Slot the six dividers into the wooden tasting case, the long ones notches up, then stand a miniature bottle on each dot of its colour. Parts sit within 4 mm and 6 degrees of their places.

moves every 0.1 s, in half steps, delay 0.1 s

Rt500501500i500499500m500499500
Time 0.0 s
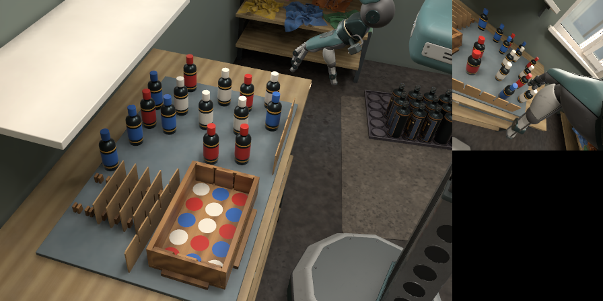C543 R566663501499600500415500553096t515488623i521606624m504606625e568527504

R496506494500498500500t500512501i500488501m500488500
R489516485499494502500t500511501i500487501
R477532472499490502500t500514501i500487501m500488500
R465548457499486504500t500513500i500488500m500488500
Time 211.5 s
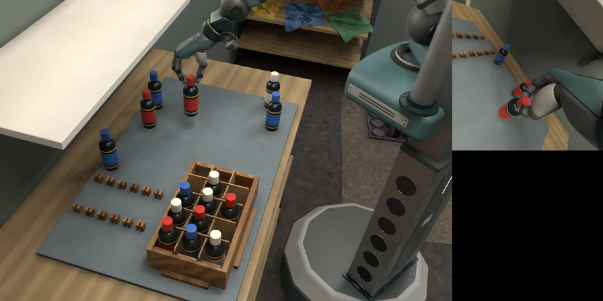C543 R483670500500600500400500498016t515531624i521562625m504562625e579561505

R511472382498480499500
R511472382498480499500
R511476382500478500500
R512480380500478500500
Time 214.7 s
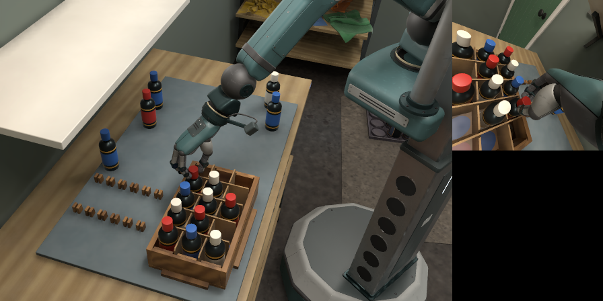C543 R488684429501600498410500457016t515531624i521562625m504562625e573575475

hold
R500500500t501507499i500495499m500498500
Rt500502500i500498500m500499500
R500498500t500499500i500501500m500501500
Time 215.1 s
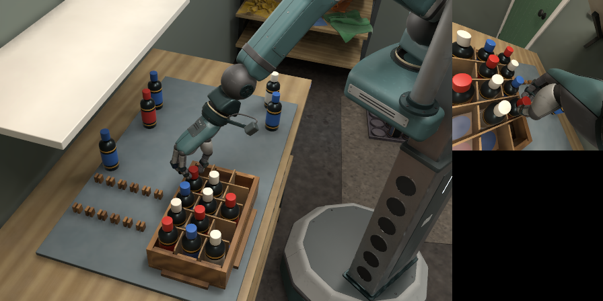C543 R488684429501600498410500457016t515530625i521562626m504562625e573575475

Rt500497500i500503500m500503500
Rt500495500i500505500m500506500
Rt500493500i500508500m500508500
Rt500496500i500506500m500506500
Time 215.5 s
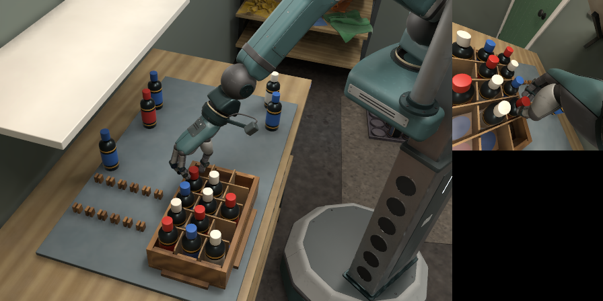C543 R488684428501600498410500457024t515526625i521566626m504566625e573575475

Ri500503500m500503500
hold
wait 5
R502484501
R497470503
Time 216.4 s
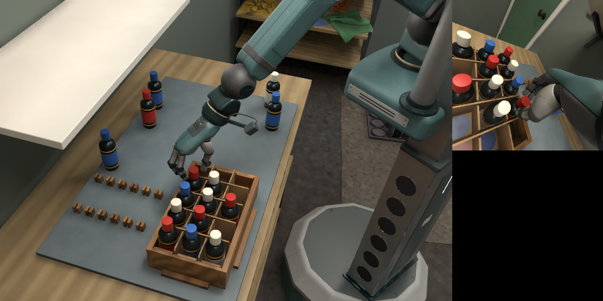C543 R489684429501600498410500457032t515523625i521570626m504570625e573575475

R477464515500504500500
R453468527497508501500
R430480542496514505500
R416492551493518508500
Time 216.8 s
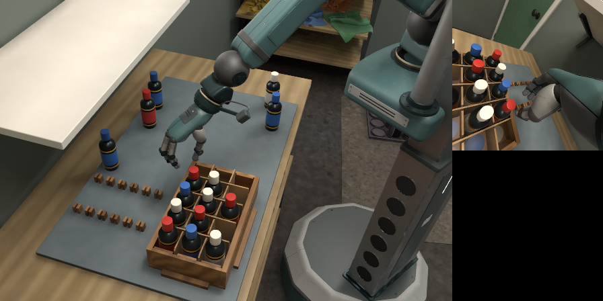C543 R482677432500600498408499461032t515523625i521570626m504570625e573573478

R412500556491520512500
R410500555489520513500
R409500557487520516500
R411500558486520518500
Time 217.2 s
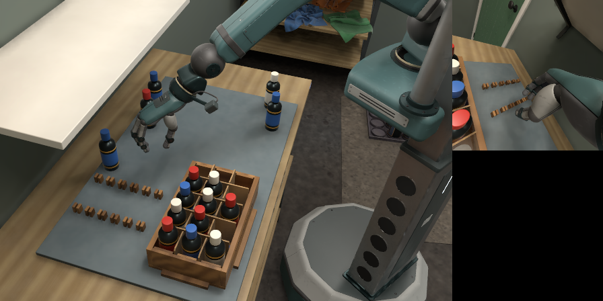C543 R463676443491599491404489475032t515523625i521570626m504570625e566580482

R411500558486520520500
R411500558486520520500
R414502557486518520500
R418502552488516519500
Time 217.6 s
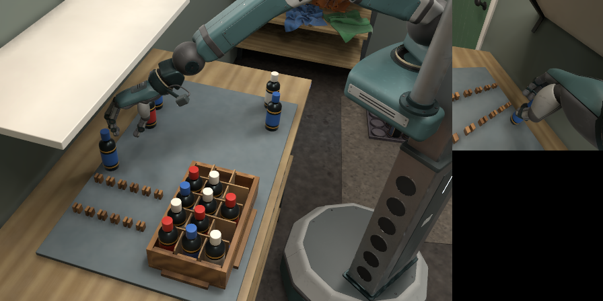C543 R447676453479596485403477489032t515523625i521570626m504570625e559589487

R431502544489512517500
R448502534492510514500
R473506520495506509500
R491510507
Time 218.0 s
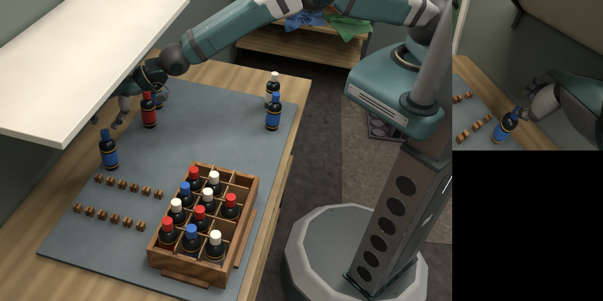C543 R431677462465592480406465501032t515523625i521570626m504570625e554600491

hold
hold
hold
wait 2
R502510501
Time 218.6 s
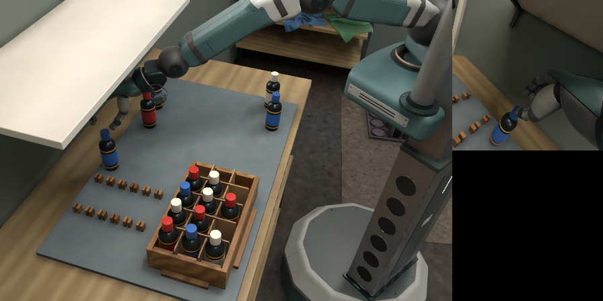C543 R430678463465591480407464501032t515523625i521570626m504570625e553602491

R502520501t501507500i500493500m500495500
R502530501
R500532500t500507500i500493500m500495500
R502530501t500505500i500493500m500495500
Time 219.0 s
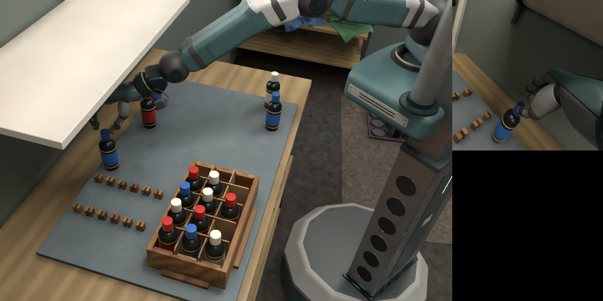C543 R431682463465591480407464501021t515529625i521565626m504566625e553604491

R502524501t500505500i500493500m500495500
R502516501t500500499i500498499m500497500
Rt500505498i499494498m500499499
Rt500509497i499492497m500499499
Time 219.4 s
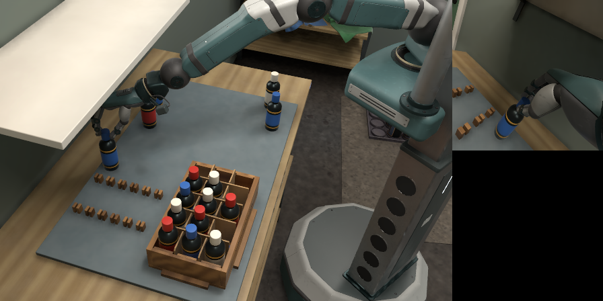C543 R431686463464591480407464501018t515530625i522563627m504563626e552607491

Rt500510498
Rm500498499
hold
hold
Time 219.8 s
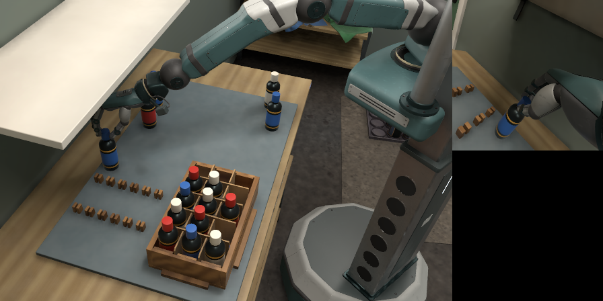C543 R431686463465591480407464501017t515531624i521563626m504564625e552608491

R503486499
R511470498
R540456492500498500500
R573450483500496500500
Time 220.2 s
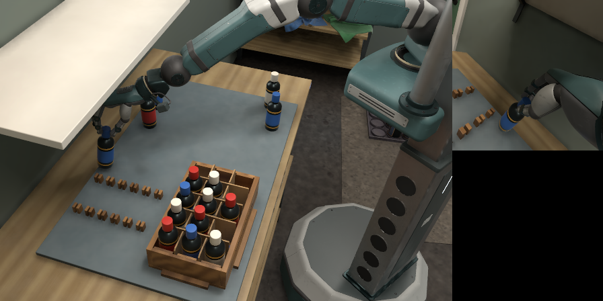C543 R432683462465591479407464501016t514531625i521561626m504564625e553604491

R592446478500494500500
R599446476500492500500
R599446476500492500500
R602444475501492498500
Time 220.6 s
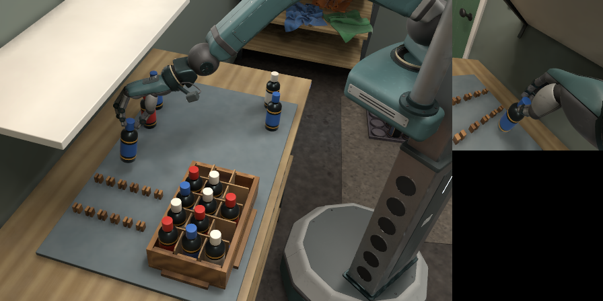C543 R451672458465591478407464497016t514531625i521561626m504564625e562584490

R602444475501492498500
R602444475501492498500
R601446472501490498500
R601446472501490498500
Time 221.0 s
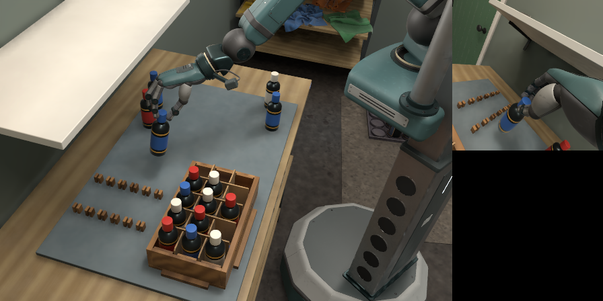C543 R469663454466591476407464492016t514531625i521561626m504564625e576566490

R603446473500490500500
R602444475500490500500t502509498
R600446470501488498500
R597446465501488498500
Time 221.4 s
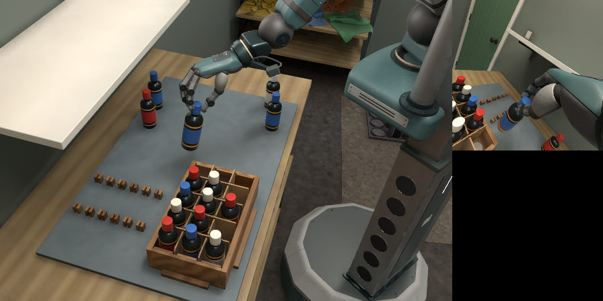C543 R493650448468591474408463485016t515531625i521561626m504564625e592553491

R587450446499484497500
R572456425498480499500
R546470402500478500500
R522480388500478500500
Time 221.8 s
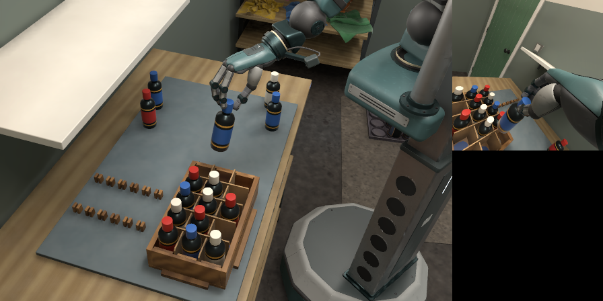C543 R509641436471591470410464474016t515531625i521561626m504564625e607546493

R502490383501480498500
R490498382499482497500
R485508383498484499500
R485522389497486501500
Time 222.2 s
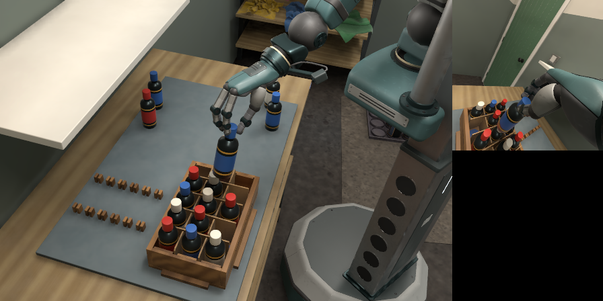C543 R509640413477592468414465462016t515531625i521561626m504564625e603549485

R489552412497490501500
R493580440499492502500
R497584469
R501570487
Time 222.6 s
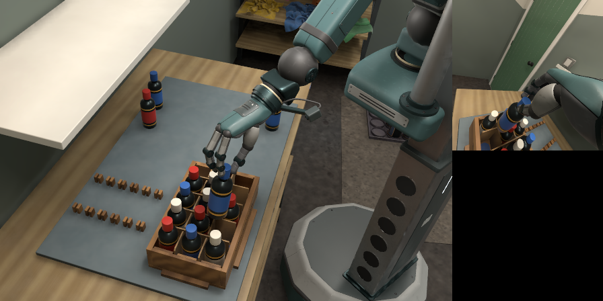C543 R506652397479592466417465456016t515531625i521561626m504564625e594558474

R501546498
R502526501
R500510500
hold
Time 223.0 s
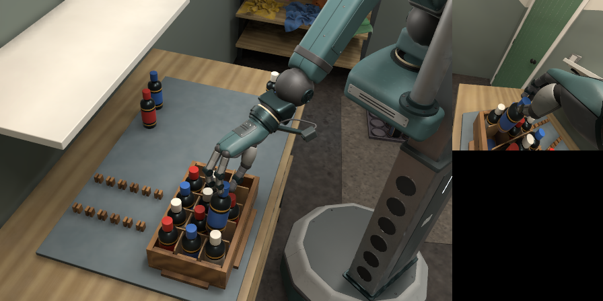C543 R506661396478591465418464456016t515531625i521561626m504564625e589563470

hold
hold
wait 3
R500500500501500496500
R500502500505500493500
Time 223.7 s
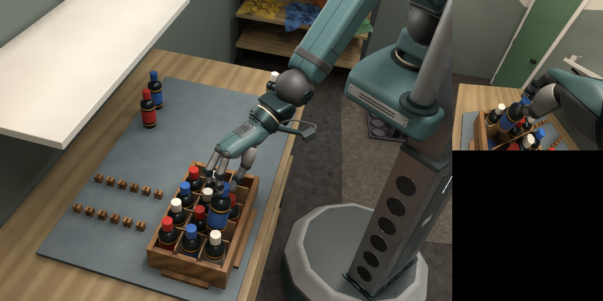C543 R506661396479591466417464456016t515531625i521561626m504564625e589563470

R499504497508500490500
R499504497509500488500
R499504497511500489500
R499508497511500489500
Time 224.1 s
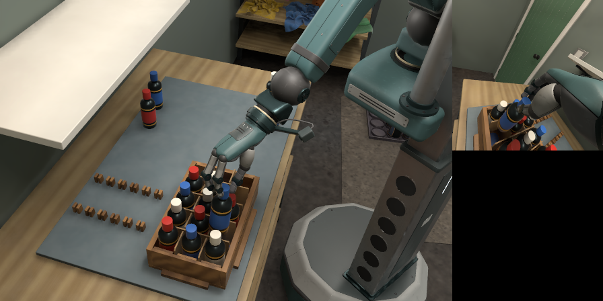C543 R506662396485594471415473455016t515531625i521561626m504564625e589564469

R499526497508500490500
R498544499505500493500
R500560500503500497500
R501564503
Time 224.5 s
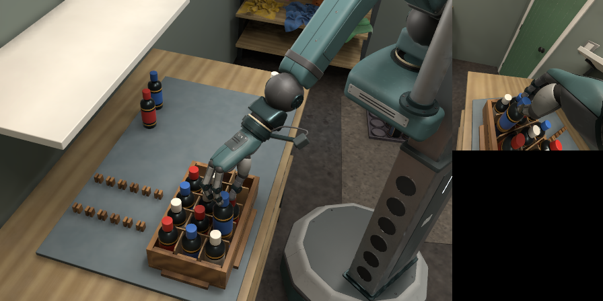C543 R506669395491597476414481453016t515531625i521561626m504564625e586567467

R501562503
R501552503
R501540503
R502528501
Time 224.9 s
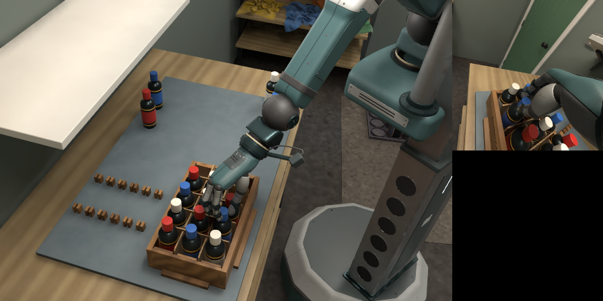C543 R506681395492597476414481453016t515531625i521561626m504564625e582573464

R500514500
hold
hold
Rt501504499i500497499m500499500
Rt499500500i500499500m500499500
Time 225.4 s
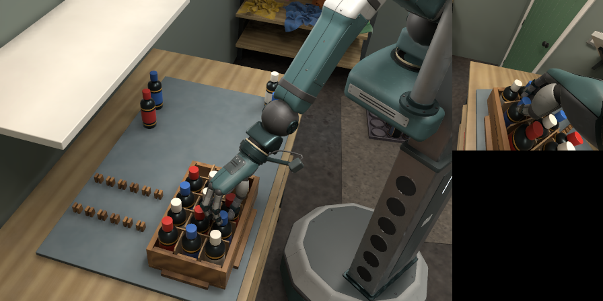C543 R506684395491597476414481453016t515531625i521561626m504563625e581575463

Rt500498500i500502500m500502500
Rt500496500i500504500m500505500
Rt500492500i500510500m500509500
Rm500507500
Rt500496500i500505500m500502500
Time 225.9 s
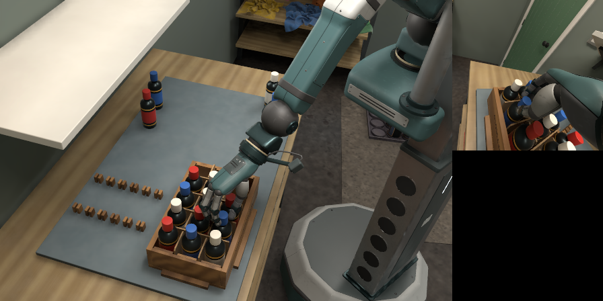C543 R506684395492597476414481453025t515527625i522566626m504568625e581575463

hold
hold
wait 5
R502484501
R499466504
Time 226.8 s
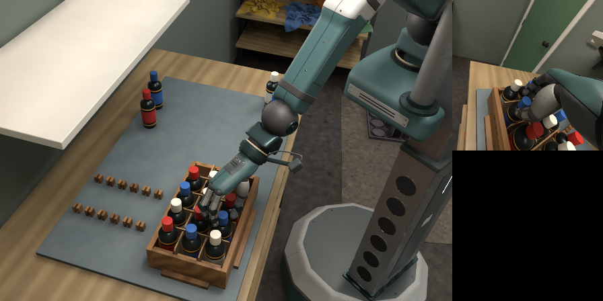C543 R506684395491597476414481453033t515523625i522571626m504570625e581575463

R493450519498504499500
R483446538496510499500
R469462563494518498500
R456488586493524495500
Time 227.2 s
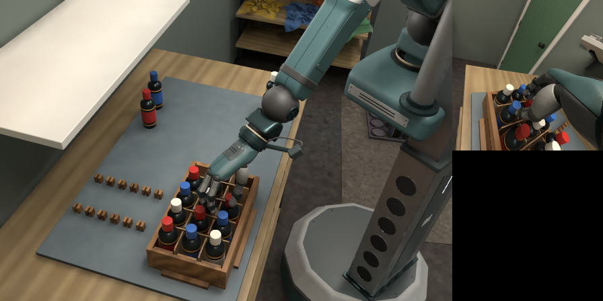C543 R505677398491596475413480455033t515523625i522571626m504570625e583570467

R450502596493526495500
R450504601493526497500
R450502601493526497500
R451504603493528497500
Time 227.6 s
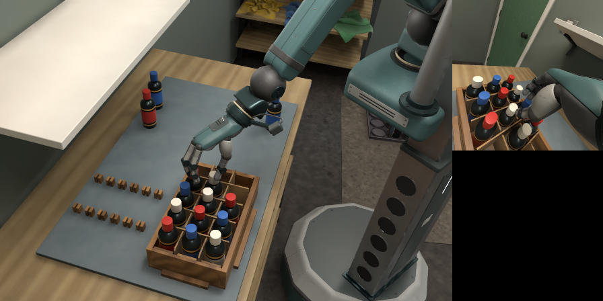C543 R495674418489595472405481474033t515523625i522571626m504570625e581567475

R450502603493528497500
R450504603492528499500
R450504603492526499500
R451504603492526499500
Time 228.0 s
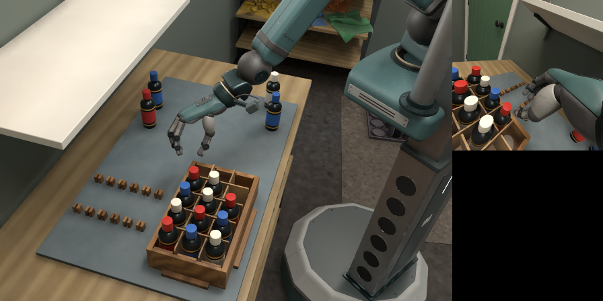C543 R485674438485594468402482494033t515523625i522571626m504570625e577567483

R450502603492526499500
R450502603492526499500
R450502601492526499500
R452504602492526499500
